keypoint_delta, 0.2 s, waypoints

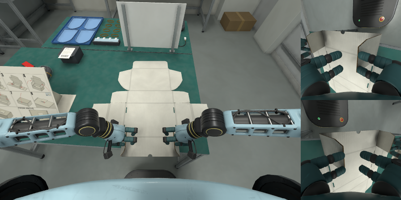R 85 567 162, -49 87 0, -87 -49 0, 28, tips 19 -19 107, 19 26 110, -19 26 110, -19 -19 107. L -88 568 161, 49 87 -1, -87 49 0, 30, tips 19 21 108, 19 -25 110, -19 -25 110, -19 21 108. Base. Head 0 57. Camera 658, 0 84 55, 100 0 0

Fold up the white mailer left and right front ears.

R484545501488498501483486501t500495503i500498499m500498499r500495503 L518543502512496500516485500t500504502i500501499m500501499r500504502 B500499500
